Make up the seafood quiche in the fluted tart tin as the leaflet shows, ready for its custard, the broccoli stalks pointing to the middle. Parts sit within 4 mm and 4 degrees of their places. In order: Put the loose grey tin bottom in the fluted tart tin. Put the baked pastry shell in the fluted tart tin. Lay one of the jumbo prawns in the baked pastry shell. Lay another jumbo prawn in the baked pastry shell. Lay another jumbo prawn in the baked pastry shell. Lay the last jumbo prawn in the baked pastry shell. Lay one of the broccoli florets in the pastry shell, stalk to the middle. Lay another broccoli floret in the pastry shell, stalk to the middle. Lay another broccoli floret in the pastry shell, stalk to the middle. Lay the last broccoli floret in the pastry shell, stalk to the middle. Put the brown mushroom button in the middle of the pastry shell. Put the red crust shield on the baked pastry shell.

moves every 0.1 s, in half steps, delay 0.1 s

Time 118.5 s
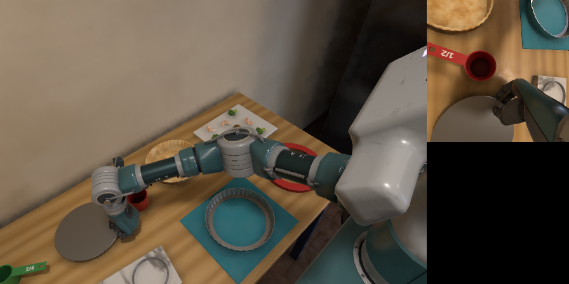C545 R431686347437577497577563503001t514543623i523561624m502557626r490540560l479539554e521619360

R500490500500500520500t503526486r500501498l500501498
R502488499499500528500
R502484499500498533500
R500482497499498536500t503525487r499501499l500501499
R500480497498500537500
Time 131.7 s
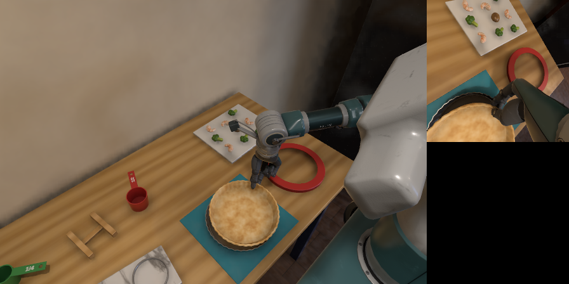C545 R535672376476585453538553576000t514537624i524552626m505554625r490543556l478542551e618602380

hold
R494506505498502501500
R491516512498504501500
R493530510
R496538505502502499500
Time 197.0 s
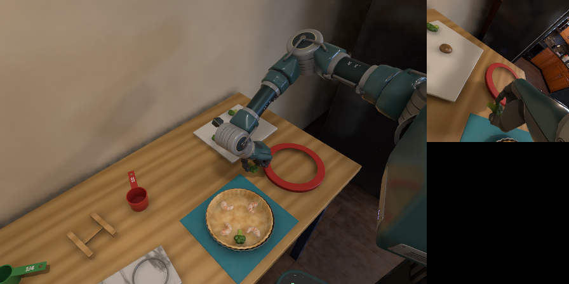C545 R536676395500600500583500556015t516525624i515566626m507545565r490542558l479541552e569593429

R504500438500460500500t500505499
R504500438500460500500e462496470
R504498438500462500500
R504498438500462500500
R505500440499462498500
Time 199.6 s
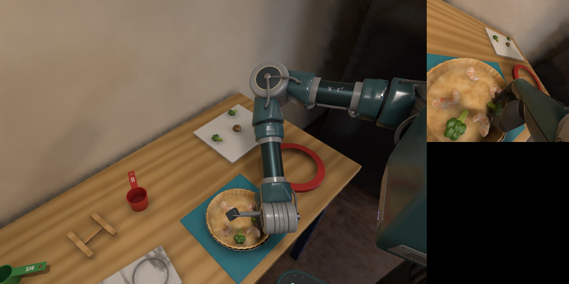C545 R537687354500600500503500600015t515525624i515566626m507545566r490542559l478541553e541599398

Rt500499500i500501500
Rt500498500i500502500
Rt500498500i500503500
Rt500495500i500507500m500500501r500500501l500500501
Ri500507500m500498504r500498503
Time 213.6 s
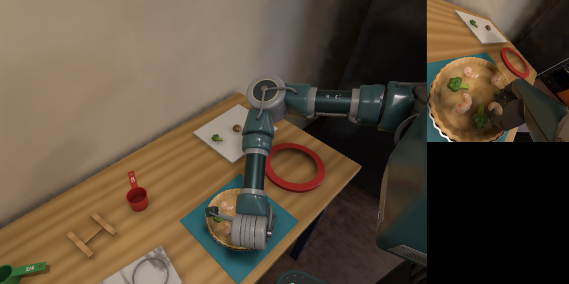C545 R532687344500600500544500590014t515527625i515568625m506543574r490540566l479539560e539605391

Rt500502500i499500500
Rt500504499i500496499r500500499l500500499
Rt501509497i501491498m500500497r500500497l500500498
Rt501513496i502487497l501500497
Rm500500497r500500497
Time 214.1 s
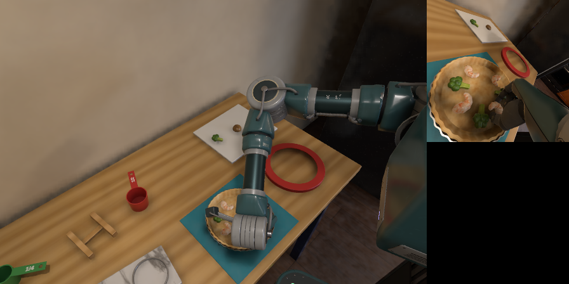C545 R532687344500600500544500590011t515529624i515567625m506543572r490540564l479539558e539605391

Rt501513497i502488497m500500497r500500497l501500497
Rt501512497m500500497r500500497
R501500498m500500497r500500497l500500498
R501494498m500500497r500500497l500500498
R502490499
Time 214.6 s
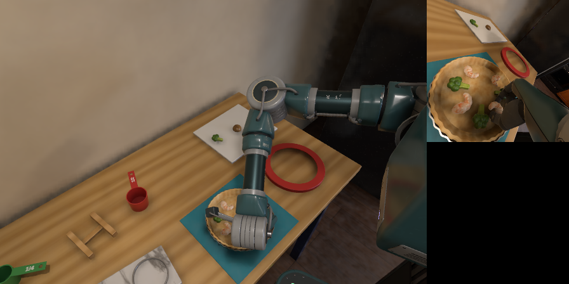C545 R532687344500600500544500590010t515530624i516566625m506544568r490540560l479539555e539605391

R502490499m500500497r500501497l500501498
hold
R501496498
Rm500501498r499501499l500501499
hold
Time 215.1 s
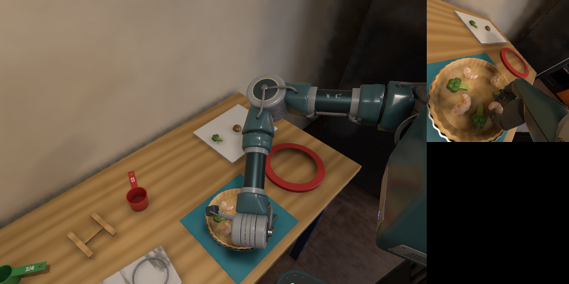C545 R532685344500600500544500590010t515530624i516566625m506544564r491541557l479540552e539605391

hold
R500502500500498500500r500502499l500501499
R500504500
R502504499500498500500
R502504499t501509498i501491498
Rt500503499i500497499
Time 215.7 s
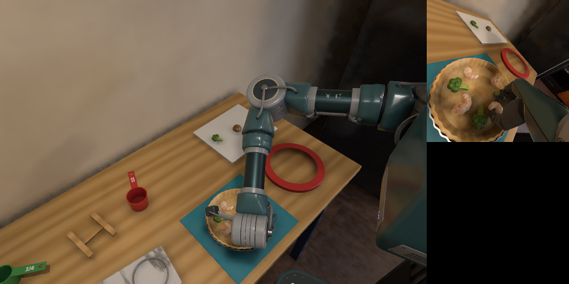C545 R532686345500600500543500590011t515530624i516566625m506545563r490543556l478542551e539605391

Rt500499500i500501500r500499500
Rt500499500i500501500
Rt500498500i500502500
Rt500498500i500502500
Rt500497500i500503500
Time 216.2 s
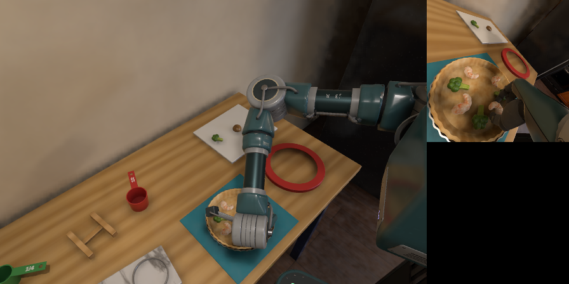C545 R532686345500600500543500590014t515528624i516569625m506545563r490542556l478542551e539605391

Rt500496500i500501500m500499503r500499502l500499502
Rm500499506r500499504l500499503
Rl501497504
Rm500500506r500499506l501499505
Rm500500506
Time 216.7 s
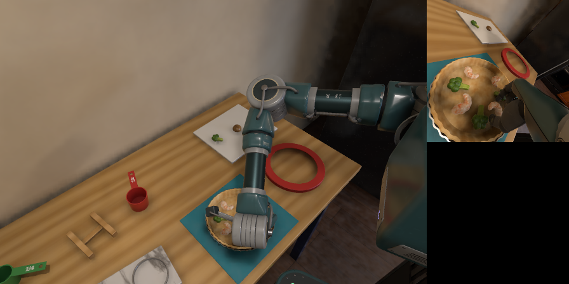C545 R532686345500600500543500590018t515524624i516570625m506543568r490541559l478540554e539605391

Rr500499504l500500503
Ri499500500
R501488498r500500502l500500502
R501468498
R497456511t500494500i500505500
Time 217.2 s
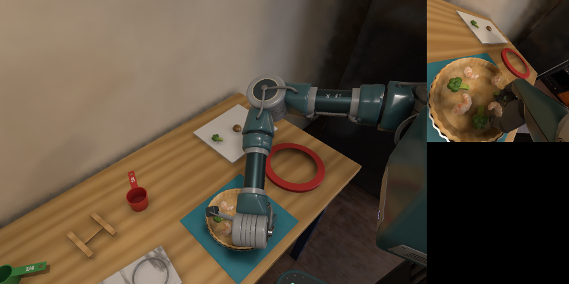C545 R532686345500600500543500590019t515523624i515571625m506543574r490540565l478539558e539604391

R490458535500498500500t500493500i500506500m500500501
R482468566
R477480591500498500500i500503500
R474490606500498500500i500501500
R471496611
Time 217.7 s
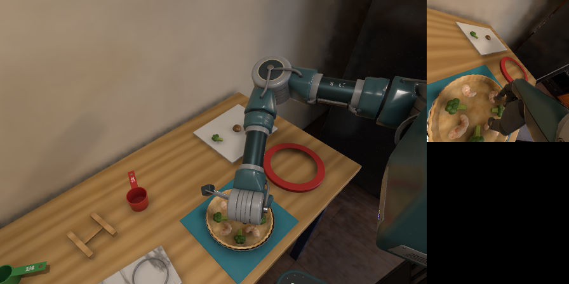C545 R528677357500600500542500591028t514517624i515577625m506543574r490540566l478539559e543596402

R471498611500498500500
R471498609
R471498609502496501500
R471498609
R471500609
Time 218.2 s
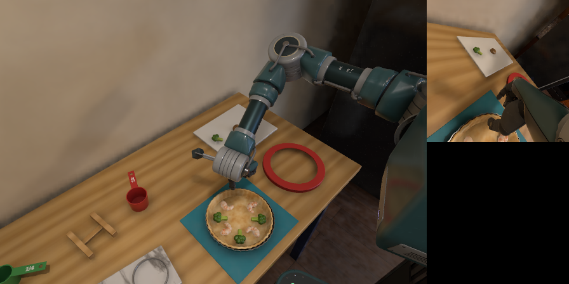C545 R521676385500600499540501592029t515516624i515577625m506543574r490540566l478539559e555589418

R471498609500498500500
R471498611
R473498611500496500500
R471498609
R470498607
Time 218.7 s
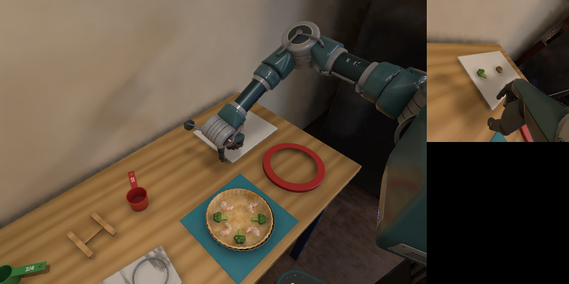C545 R513676414501600499538500593029t515516624i515577625m506543574r490540566l478539559e565587426

R472500601502498501500
R477502589
R482506566501498502500
R488510543501498502500
R494512523
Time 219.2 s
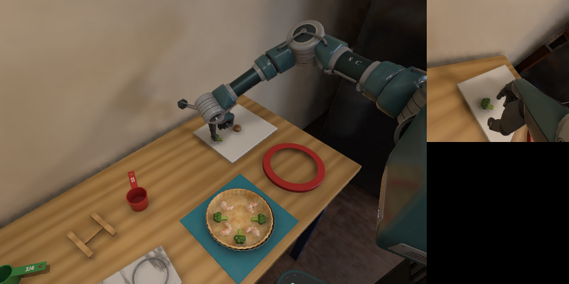C545 R507677438501600499536500593029t515516624i515577625m506543574r490540566l478539559e568588429

R498508507
R499504498
hold
hold
hold
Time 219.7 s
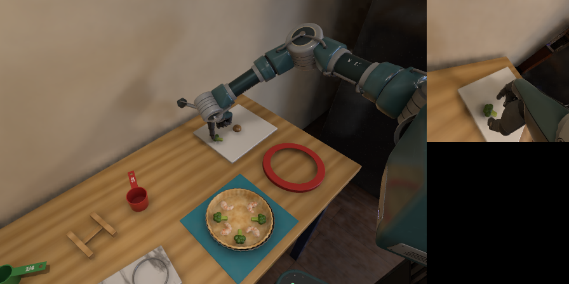C545 R506679442500600500536500593029t515516624i515577625m506543574r490540566l478539559e568589429

R501512498
R501526496t500503500i500497500
R503536495500498500500t500505500i500495500
R503536495i500495500
R501526498t500504500i500495500
R501514498502500501500t500504500i500495500
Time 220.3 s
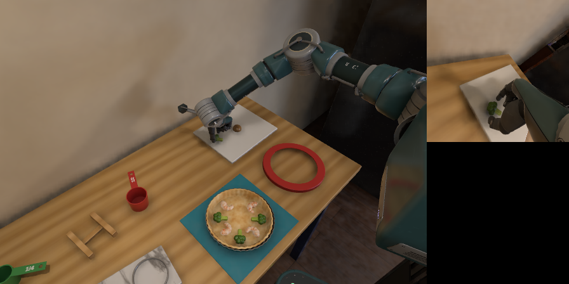C545 R506686441500600500535500594023t515520624i515573625m506543574r490540566l478539559e567593428

Rt500504500i500495500
Rt500504500i500494500
Rt501500500i500498500
Rt501505499i501494498m500500499
R501502496t501510498i502489497m500500497r500500497l501500497
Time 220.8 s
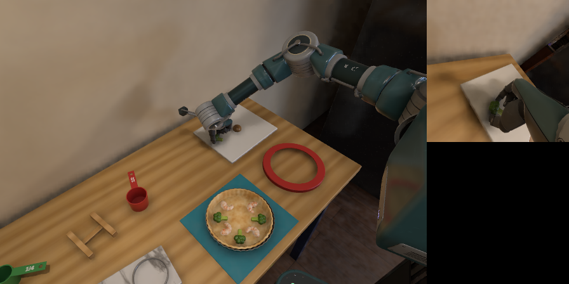C545 R506687442500600501535499594018t515523625i515569626m506543574r490540566l478539559e566594427

Rt501513497i502487497
Rm500500497r500500497
R501494498t501513497i501488497m500500497r500500497l501500498
R501484498m500500497l500500498
R503464491500504500500t501511498i501489498m500500497r500500497l500500498
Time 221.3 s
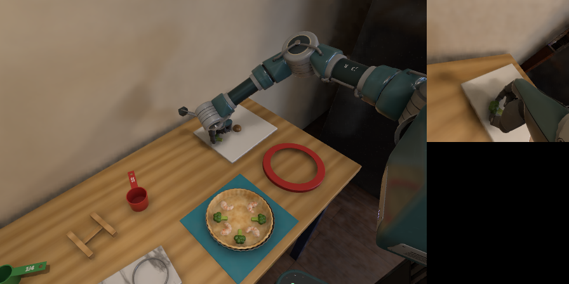C545 R506687441500600501535500594016t515525624i516568625m507543570r490540562l479539556e566594427

R506444477500510500500t500506499i501493499m500500497r500500497l500500498e503464503
R510444457500520500500t500505499i501495499m500500497l500501498
R514462437500530500500t500506499i501494499m500501498r499501499
R519484425499536498500t500508498i501492498m500501498l500501499
R520494423499538498500t501509498i501491498m500501498r500501499l500501499
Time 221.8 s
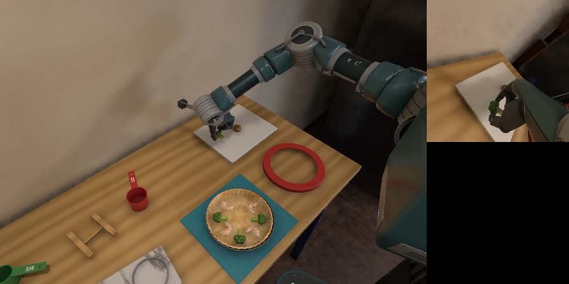C545 R507677434499600500547500589017t515524624i515568626m507544566r490540558l479540553e566588428

R520498423500540500500t501510498i501489497
R520500421500540500500t501511498i501488497m500500498r500501498l500501499
R520500423500538500500t501513497i502487497
R520500423499538498500r499501499
R520500423499538498500i502488497r500501499l500500499
